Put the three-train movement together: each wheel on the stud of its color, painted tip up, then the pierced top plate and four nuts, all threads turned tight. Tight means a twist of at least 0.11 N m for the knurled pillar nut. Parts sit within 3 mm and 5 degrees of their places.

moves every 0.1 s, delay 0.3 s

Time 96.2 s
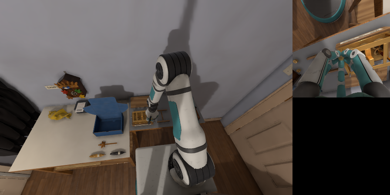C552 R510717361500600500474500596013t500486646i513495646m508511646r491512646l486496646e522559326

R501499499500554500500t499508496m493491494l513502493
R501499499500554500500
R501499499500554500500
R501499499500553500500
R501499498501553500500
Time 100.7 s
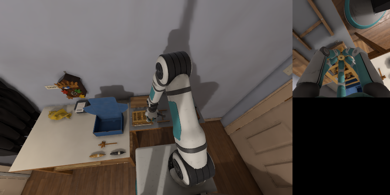C552 R510717361500600500404500471023t500481647i518494647m511516647r489516646l482494646e522559326

R501499499500449500500
R501499499500448500500
R501499499500448500500
R502499499500462500500
R502499499500482501500
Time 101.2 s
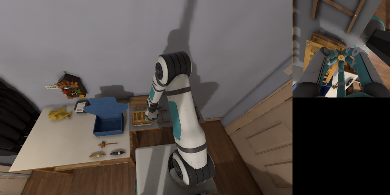C552 R510717361501600500469500405023t500481647i518494647m511516647r489516646l481494646e522559326

hold
hold
Rm500499500
R501499499500502500500t500504500i496501500m498497500r502498500l503501500
R501499499500503500500t500505500i495502500m497496500r502497500l504502500
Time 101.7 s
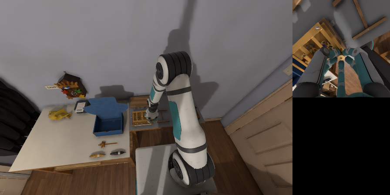C552 R511717361500600500513500401023t500481647i518494647m511516647r489516646l482494646e522559326

R501499499500507500500t500505500i495502500m497496500r502497500l505502500
R501499499500513500500t500500499i495502500m497495500r502496500l505502500
R501499499500528500500t500499499i499500499m499499499r502496500l505502499
R501500499500543500500r503496500l500500499
R501500499500550500500t500503499i495503498m496496498r501498499l504501498
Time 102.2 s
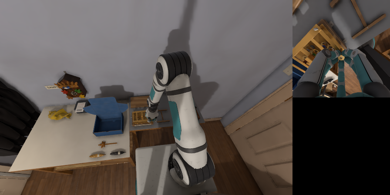C552 R511717361500600500505500400016t500484647i515495647m509513647r490513646l485495647e522559326

R501500499500552500500t500506497i490504495m494492495r504494495l509502495
R501499499500552500500t500509496i486506493m491488493r506491493l513503493
R501499499500552500500t500509496i486506492r507490493l514504493
R501499500500552500500r506490493l514503492
R501499500500552500500
